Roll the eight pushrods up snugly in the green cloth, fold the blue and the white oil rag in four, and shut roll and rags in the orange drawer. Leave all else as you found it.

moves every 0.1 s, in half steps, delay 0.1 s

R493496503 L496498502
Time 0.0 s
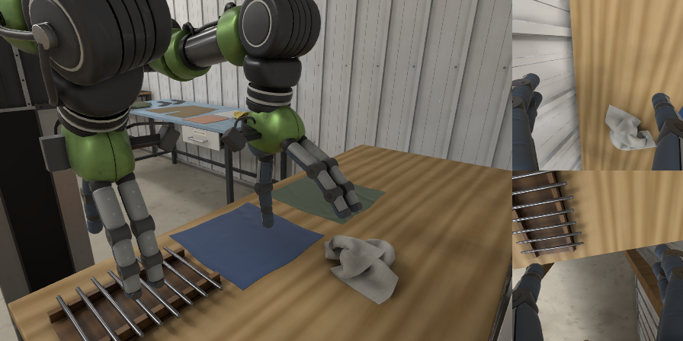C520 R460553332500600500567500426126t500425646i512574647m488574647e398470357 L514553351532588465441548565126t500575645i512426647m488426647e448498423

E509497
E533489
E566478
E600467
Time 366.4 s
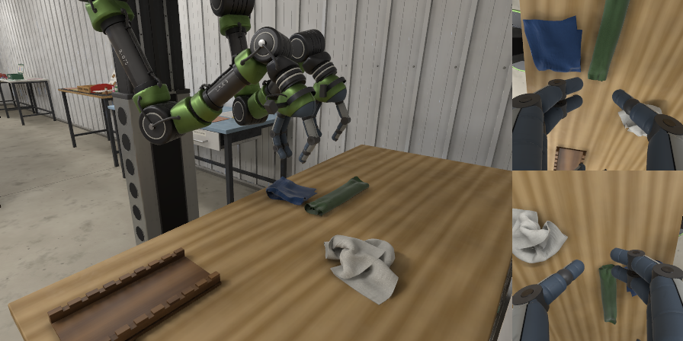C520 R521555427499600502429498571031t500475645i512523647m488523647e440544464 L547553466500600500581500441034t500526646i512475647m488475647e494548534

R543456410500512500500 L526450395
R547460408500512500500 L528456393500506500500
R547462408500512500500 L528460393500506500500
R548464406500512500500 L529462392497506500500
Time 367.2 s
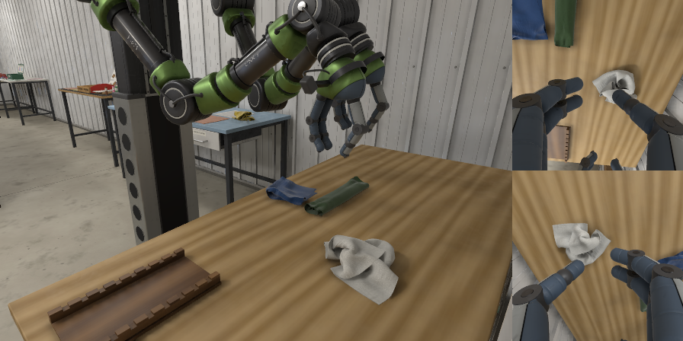C520 R536543397498600502439497579031t500475645i512523647m488523647e459527447 L556539430499600500576501435034t500526646i512475647m488475647e508530505

R545466414500512500500 L526464399498506499500
R540470423498510499500 L523468410498506499500
R536474435498508499500 L519472424
R526480452498506499500 L514478445498504499500
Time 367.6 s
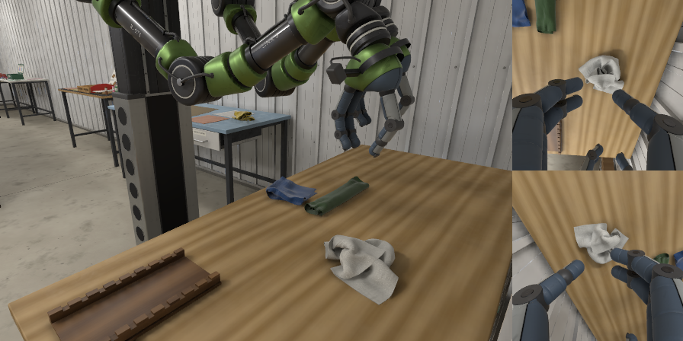C520 R544538382498600503445497583031t500475645i512523647m488523647e467514438 L561534414500600500574501433034t500526646i512475647m488475647e512518494

R517484468 L509484462
R509490484
L502494491
hold
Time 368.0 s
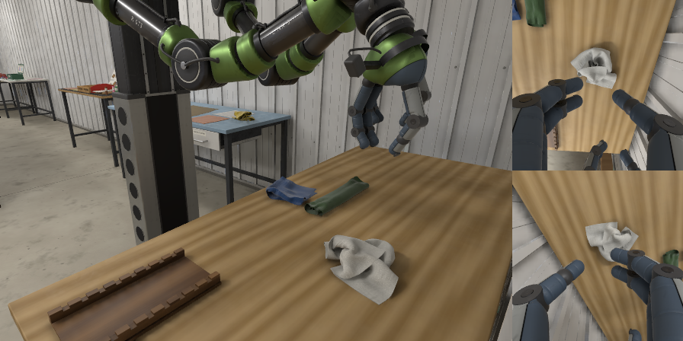C520 R548535375498600503447497585031t500475645i512523647m488523647e471507434 L563531405500600500573500432034t500526646i512475647m488475647e514510488

R499498502
hold
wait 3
R496498505 L498498506
hold
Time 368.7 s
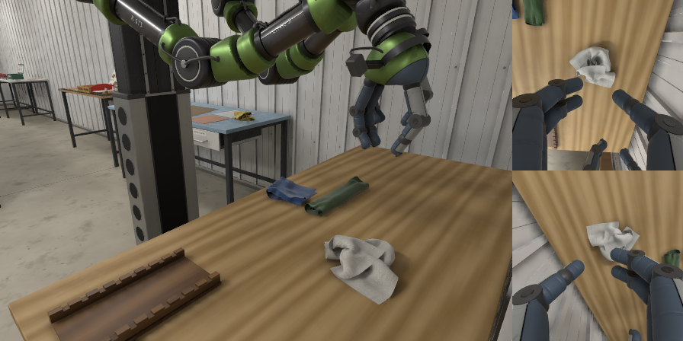C520 R548535375499600502447497585031t500475645i512523647m488523647e471507434 L563531405500600500573500432034t500526646i512475647m488475647e514510488

hold
L499498504
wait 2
R500500503 L499500502
R500508503e504504498 L499508502e504504498
R498520503e504516498 L498522503e504518498
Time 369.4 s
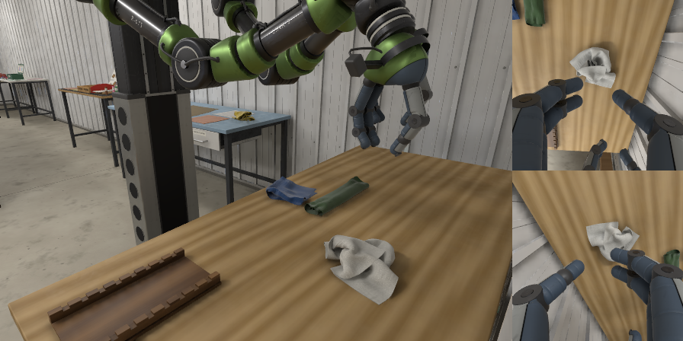C520 R548535375499600502447497585031t500475645i512523647m488523647e471507434 L563531405500600500573500432034t500526646i512475647m488475647e514510489

R498536503e502532497 L498536503e504534498
R498550503e501544498 L498550503e503544500
R499560502e501550498 L499560502e503550500
R499562502e501552498 L499562502e503552500
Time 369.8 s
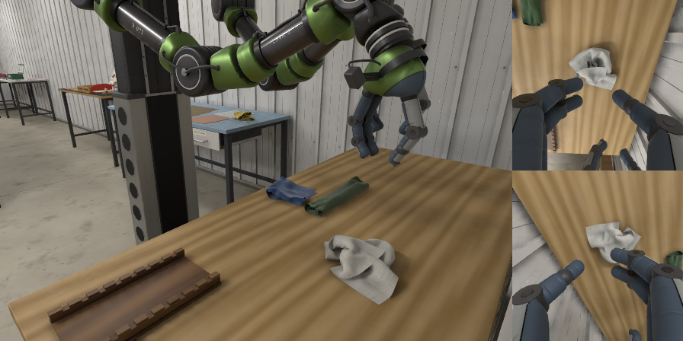C520 R548540375499600502447497585031t500475645i512523647m488523647e471512434 L563536405500600500573500432034t500526646i512475647m488475647e514515489

R499558502e501552498 L500560503e503552500
R498556503e502550497 L499556504e504552498
R498554503e502550497 L499554504e504550498
R498552503e502548497 L498550503e502550497
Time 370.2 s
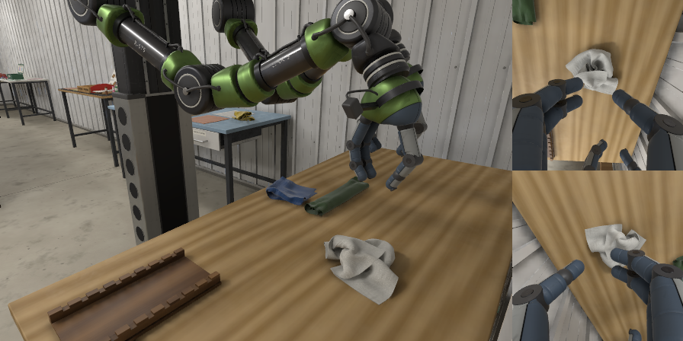C520 R548550375499600502447497585031t500475645i512523647m488523647e470521434 L563547405500600500573500432034t500526646i512475647m488475647e514525489

R499552502e502548497 L499552502e502550497
R499554502e502550497 L499554502e502550497
R499554502e502550497 L499554502e502550497
R498550503e502550497 L499550502e502550497
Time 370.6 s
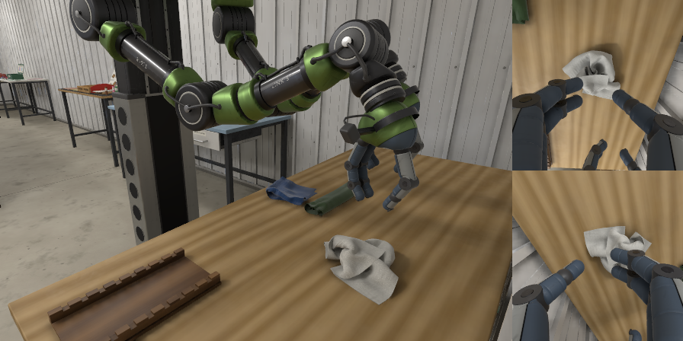C520 R548559375499600502447497585031t500475645i512523647m488523647e470530434 L563555405500600500573500432034t500526646i512475647m488475647e514533489

R498552503e502550497 L498552503e502550497
R498550503e502548497 L498550503e502550497
R499552502e502548497 L498552503e502550497
R499554502e502550497 L499554502e504550498
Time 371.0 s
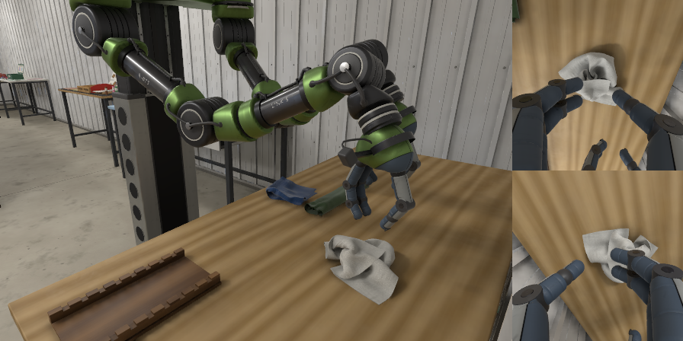C520 R548568375499600502447497585031t500475645i512523647m488523647e470539434 L563564405500600500573500432034t500526646i512475647m488475647e514542489

R499554502e502550497 L499554502e504550498
R499548502e502548497 L499548502e504548498
R498536503e505544496 L499538502e504544495
R498522503 L498524503
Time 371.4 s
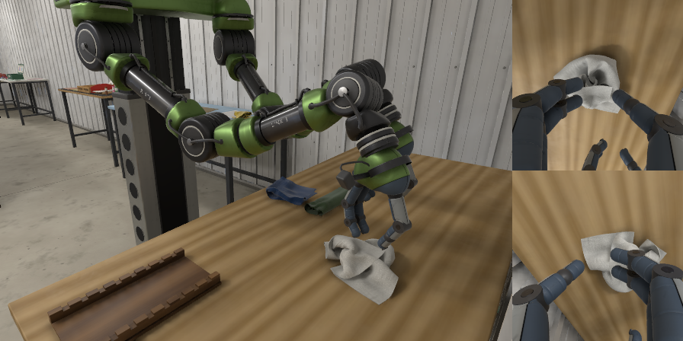C520 R548577375499600502447497585031t500475645i512523647m488523647e470548434 L563573405500600500573500432034t500526646i512475647m488475647e514551489

hold
hold
hold
L500500503
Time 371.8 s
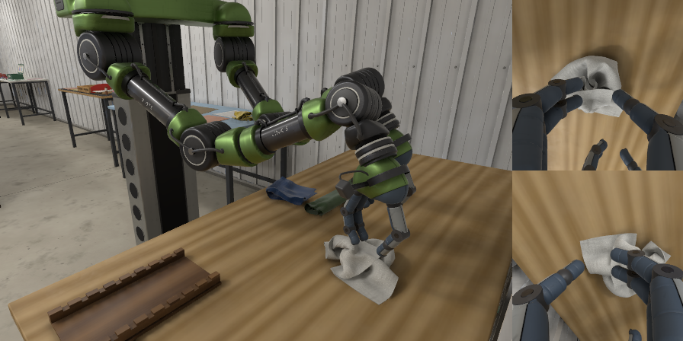C520 R548580375499600502447497585031t500475645i512523647m488523647e471552434 L563576405500600500573500432034t500526646i512475647m488475647e514555488

R499500502
hold
R499500502500502500500 L499498504
R499502502500504500500 L500496513
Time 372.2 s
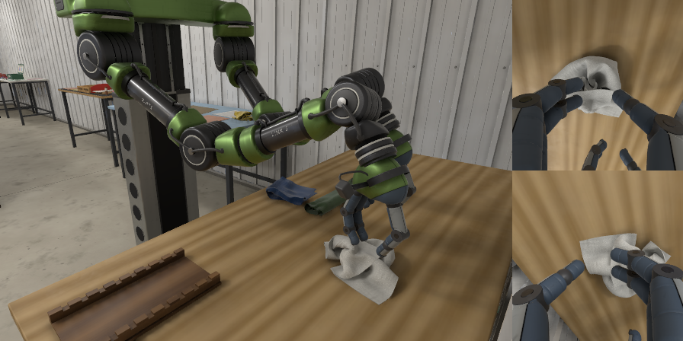C520 R548580375499600502447497585031t500475645i512523647m488523647e471552434 L563576405500600500573500432034t500526646i512475647m488475647e514555488

R500508503500506500500 L502496524
R505516504500510500500 L506494542500498500500
R508526503500514500500 L510492560
R509532502500520500500 L512488574500498500500
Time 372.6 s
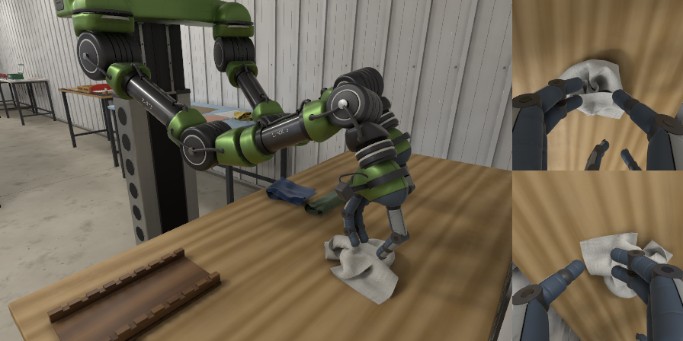C520 R548581375499600503449497586031t500475645i512523647m488523647e471551434 L563576408500600500573500432034t500526646i512475647m488475647e514557490

R510536500498522499500 L513488582500498500500
R512536501498522499500 L514486585500496500500
R509536502500520500500 L512488584
R506536502500518500500 L508488579502496501500
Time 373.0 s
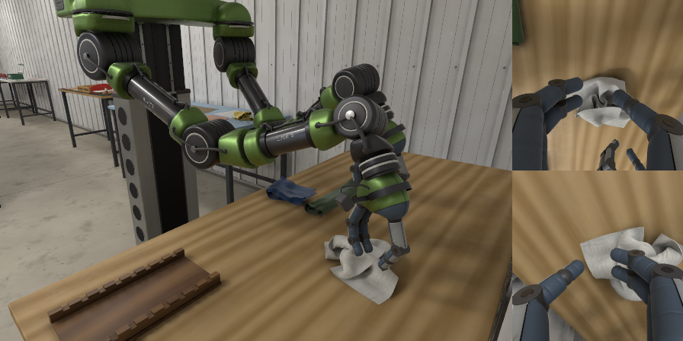C520 R550587375499600503459497591031t500475645i512523647m488523647e472550435 L566574420500600499574499433034t500526646i512475647m488475647e515563496

R505536504500516500500 L506490572502496501500
R502536504498514499500 L503488562
R501534506498510499500 L500490557502496501500
R498534506500508500500 L499490552
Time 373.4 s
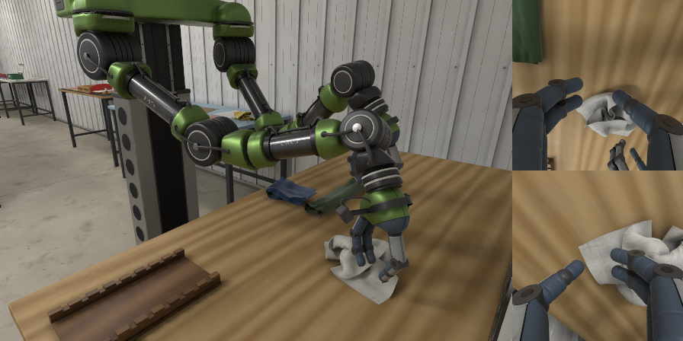C520 R552593375499600503468497595031t500475645i512523647m488523647e473549435 L567572432500600499576500435034t500526646i512475647m488475647e516568502

R498532506500506500500 L497492550500496500500
R498532506500506500500 L498490546
R498528506500506500500 L496492542
R498524506 L496494535
